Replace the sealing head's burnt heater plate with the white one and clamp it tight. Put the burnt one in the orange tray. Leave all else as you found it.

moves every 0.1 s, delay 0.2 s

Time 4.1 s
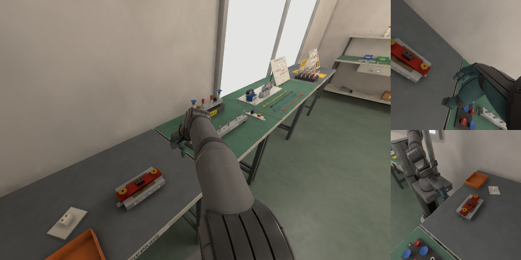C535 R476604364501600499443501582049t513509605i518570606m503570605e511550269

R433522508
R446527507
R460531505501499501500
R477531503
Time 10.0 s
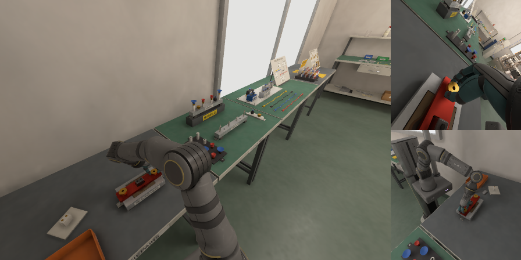C535 R451638367500600500575500566021t515522604i518555605m503555605e495562309

R501499500500465500500t498522493i499485495m501493498
R501499500500478500500t498523492i499484494m501492497
hold
hold
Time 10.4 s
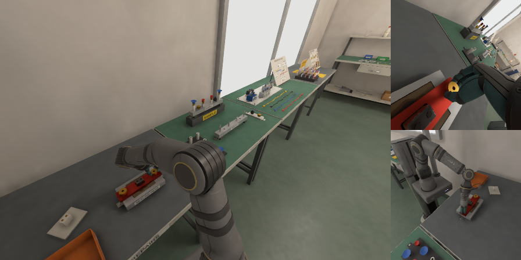C535 R451638367500600500544500590021t515522604i518555605m503555605e501557303

hold
hold
R501499500500484501500t497522492i498485495
R501499500500468501500
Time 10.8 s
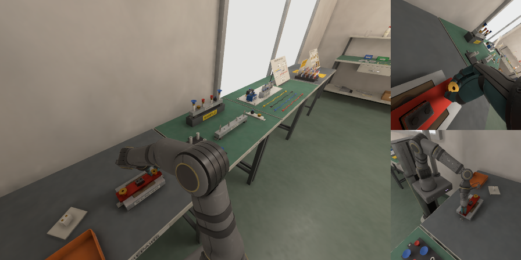C535 R451638367500600500541500591021t515522604i519555605m503555605e501557302

R502499500500454501500t497520493i498486495m501493497
R502499500501448500500
R502499500500445500500
R502499500501448500500t497519494i500486496
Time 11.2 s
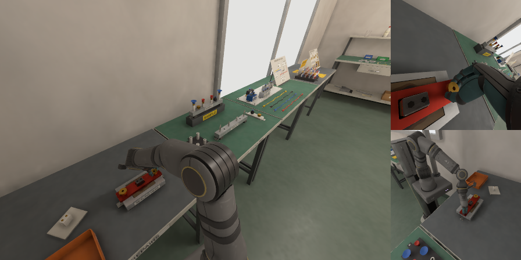C535 R451638367500600499503501600021t514522604i517555605m504555605e506554296

R503499501501461501500
hold
R502499502
hold
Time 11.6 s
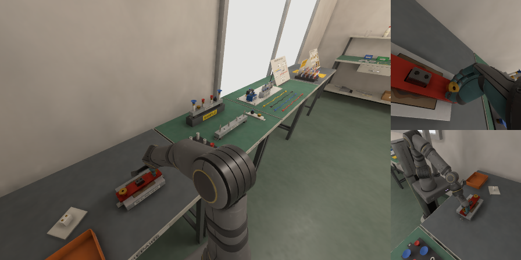C535 R451638367500600500458500591021t514522604i519555606m504556605e511552294

hold
hold
Rt498514496i498490497m500494498
Rt499505499i499497499m500498499
Rt500499500i500501500m500501500
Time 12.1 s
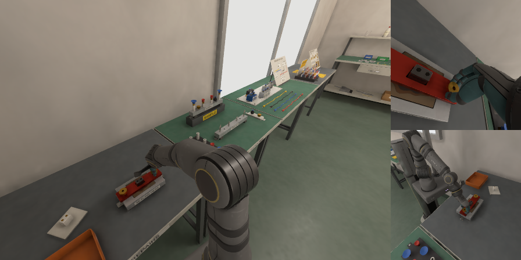C535 R451638367499600500455500589024t514521605i519556606m504557605e511552294

Rt500499500i501501500m500501500
Rt500498500i500501500m500502500
Rt500498500i500502500m500502500
Rt499495500i500507500m500505500
Rt499490500i499513499m500510500
Rt499490500i499512499m500511500
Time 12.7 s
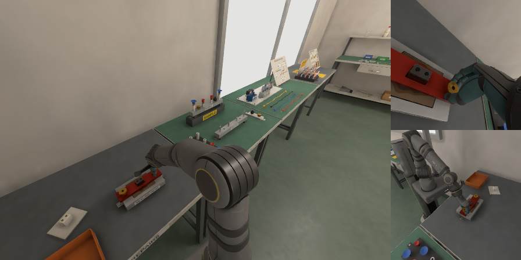C535 R451638367499600500455500590028t514519605i519559606m504559605e511552294

Ri499507500
Ri499502500
hold
hold
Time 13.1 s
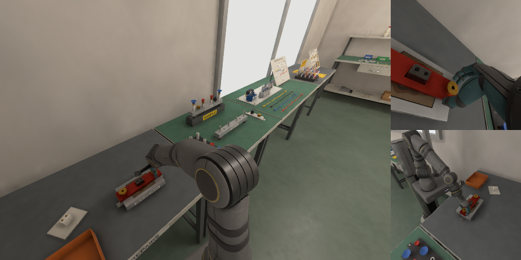C535 R451638367499600500456500590050t513509605i518571606m504570605e511552294

hold
R497501506500500499500
R495501512
R498501517e503506518
R502501519
R503500519
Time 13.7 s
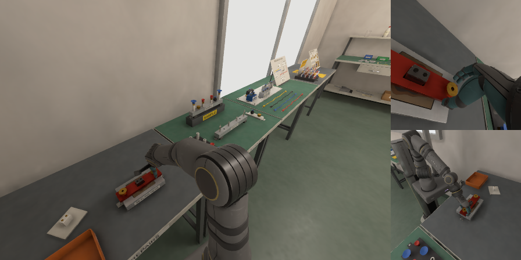C535 R450638369500600500456500590050t513508605i518571605m504571605e511553297

R501500520t499503500
R495500518t499506500
R491500516t500509500
R486500511t502511500
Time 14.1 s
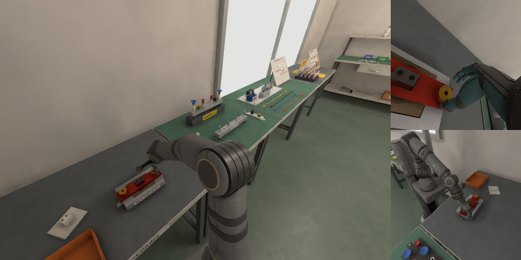C535 R451638375500600500456501590058t511501604i518571605m504571605e512555302

R483500505t505511500
R483499498t507509501
R485499491t509506501
R491500486t509501501
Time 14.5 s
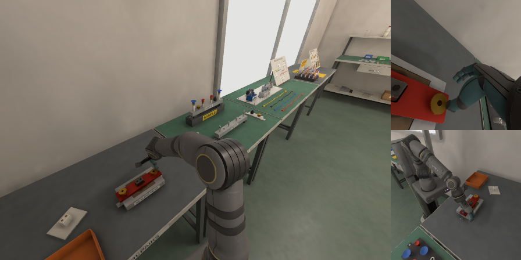C535 R447638378500600500455500589047t507511603i518571605m504571605e510557305

R497501483t508496501
R503501483t506492501
R509501485t503489501
R514501489t500486501
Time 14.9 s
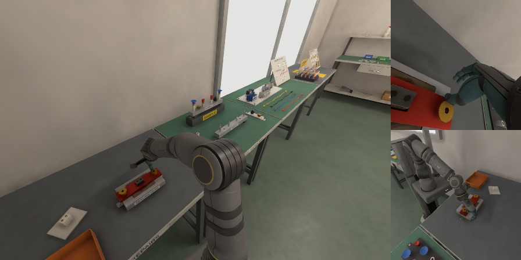C535 R445638374500600500456500590039t516520604i518571605m504571605e509556303

R517501495t496486500
R516500502t493487499
R515500508t492491499
R510499514t490496499
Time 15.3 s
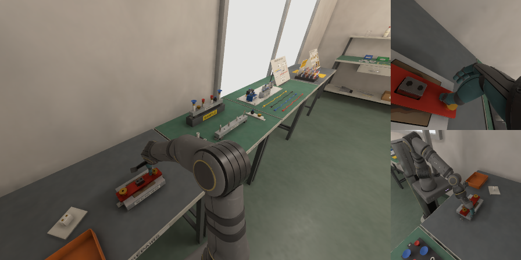C535 R448638371500600500456500590051t522508605i518571605m504571605e511554300

R505500517t489501500
R498500517t490505500
R492500515t493508500
R487499510t498509500
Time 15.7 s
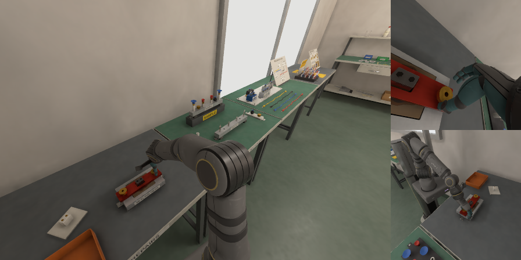C535 R451638375500600500456500590060t512498604i518571605m504571605e511555302

R485499505t502509500
R485499498t505509501
R486499492t508507501
R490500487t510505501
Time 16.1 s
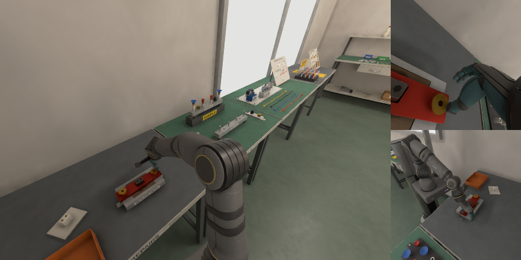C535 R448638378500600500456500590053t503506603i518571605m504571605e510557305

R495501483t512500501
R501501482t512494502
R508502483t511488502
R513502488t506483502
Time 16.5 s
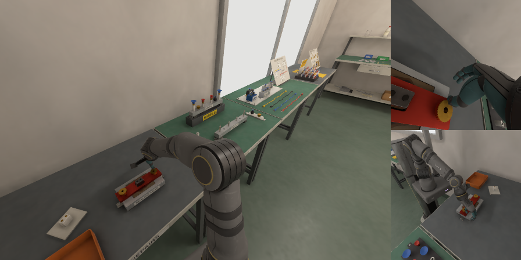C535 R445638375500600500455500589037t510522603i518571605m504571605e509556302

R517501492t500482501
R518500490t496484500
R517499486t495489499
R512499487t494494499
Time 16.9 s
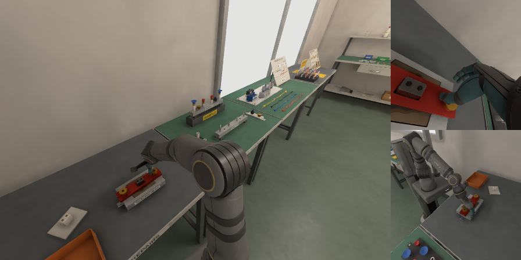C535 R448638371500600500456500590051t523508605i518571605m504571605e510554298

R506499491t494503500
Rt495507500
hold
hold
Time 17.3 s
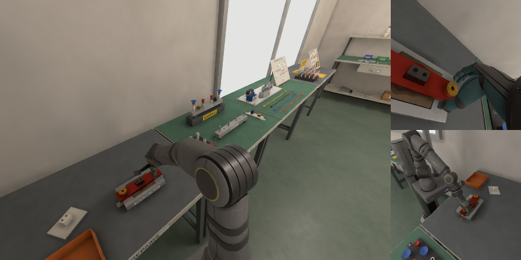C535 R451638367500600500456500590056t515502604i518571605m504571605e511552294

hold
hold
R497500506
R495500512
R498501517
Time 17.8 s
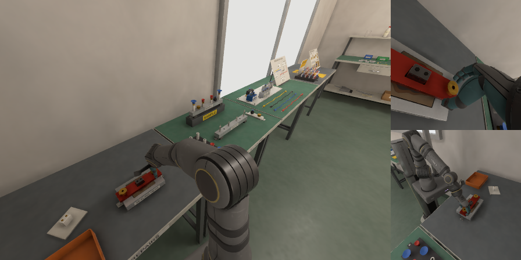C535 R451638367500600500456500590051t513507604i518571605m504571605e511552294

R502501519
R503500519
R500499520e504507517
R495500519t500505501
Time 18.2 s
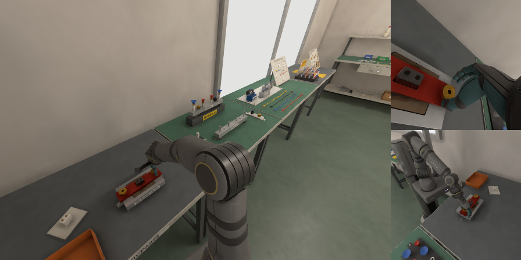C535 R451638372500600500456500590055t513504604i518571605m504571605e511554299

R490500517t500508501
R485500511t503509501
R483500505t505510501
R483499497t507508500
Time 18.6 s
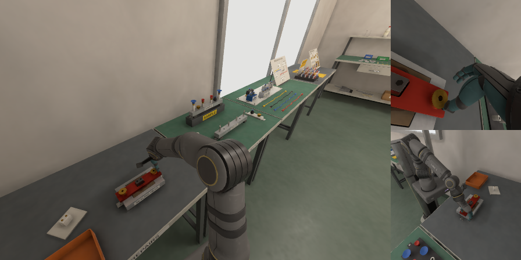C535 R449638378500600500455500590052t507507604i518571605m504571605e511556304

R485500491t508505500
R490500486t508500500
R497500483t507496501
R503500482t506492501
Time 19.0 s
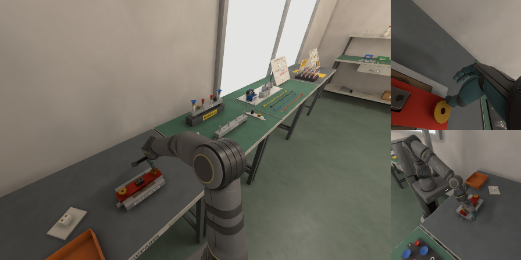C535 R445638376500600500455500590041t512517604i518571605m504571605e509557305

R509501484t503489501
R514501489t499487500
R517501495t495487500
R517500502t493489499
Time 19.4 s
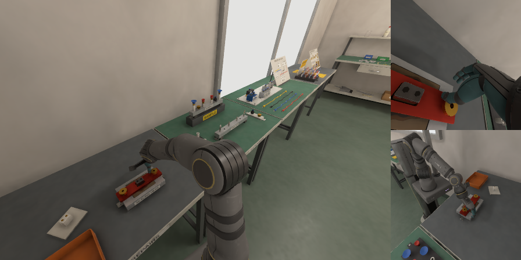C535 R446638372500600500456500590045t521513605i518571605m504571605e510555300

R516500508t492492499
R510500514t490497499
R504500517t490502500
R497500518t491505500
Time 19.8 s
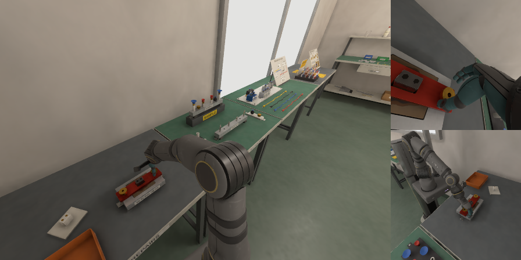C535 R450638373500600500456500590059t517499604i518571605m504571605e511554300

R492500516t494508500
R487500511t499509500
R484499505t502509501
R484499498t505508501
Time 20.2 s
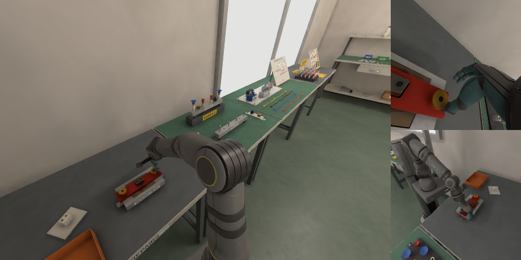C535 R449638377500600500456500590055t505503603i518571605m504571605e511556304

R486499492t508507501
R491500486t510504501
R496501483t510499501
R503501482t510494501
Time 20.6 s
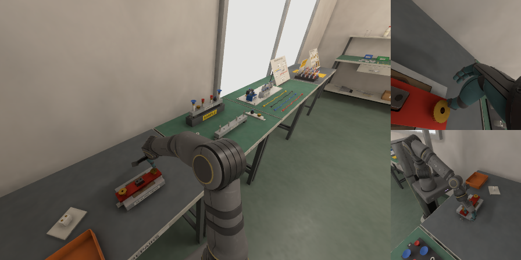C535 R445637376500600500455500589042t507516604i518571605m504571605e509556304

R509502482t508489501
R518501480t504484501
R524500479500502500500t499482501
R521499483500511500500t495484500
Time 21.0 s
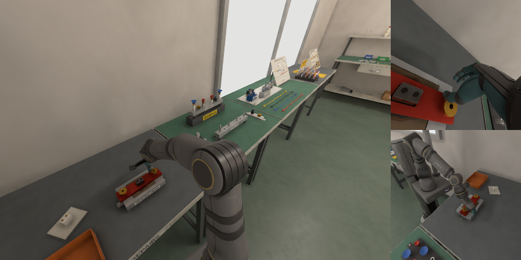C535 R446637371500600500456500590042t521517604i518571605m504571605e510554300

R514499490500524500500t493490499
R505500495500541500500t495501500
R501500499500554500500t496505500
R500499501501563500500t498506500e479511524
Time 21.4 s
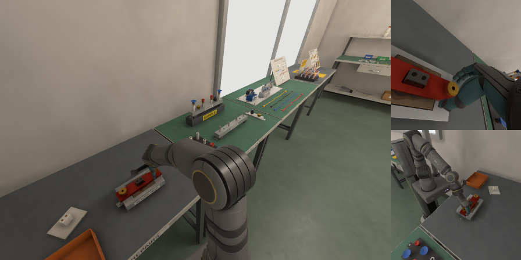C535 R451637367500600499474501597057t515502604i518571605m504571605e508552293

R500499502501567500500
R500499502501568500500
R500499501501568500500
R500500500500568499500
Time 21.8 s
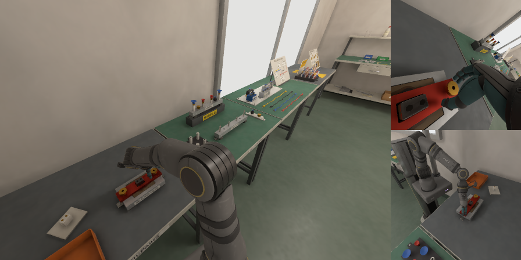C535 R451637367499600499541501591051t513508604i518571605m504571605e501556301

R501500499500568499500
R501500499499568499500
R501500499500564499500
R501500499500547499500
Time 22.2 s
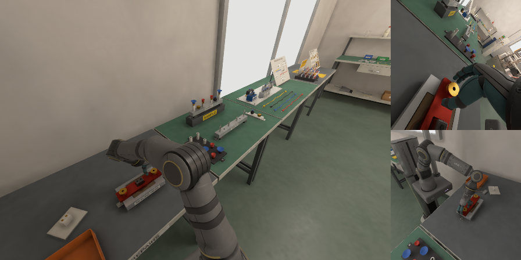C535 R451637367499600500591501540051t513508604i518571605m504571605e490566312

R501500500500527499500
hold
hold
hold
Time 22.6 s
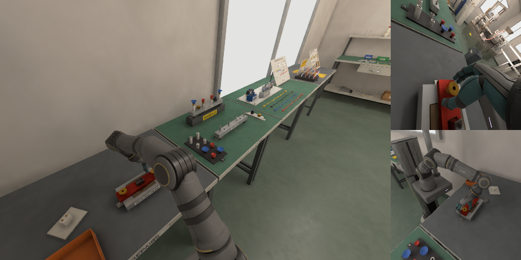C535 R451637367500600500600500501051t513508604i518571605m504571605e485574316

hold
R500499500t500504500i500497500m500497500
Rt500506500i500495500m500495500
R500499500500501500500i500495500
Rt500505500i500495500m500495500e503501503
R501500500500499500500t500504500i500495500m500495500
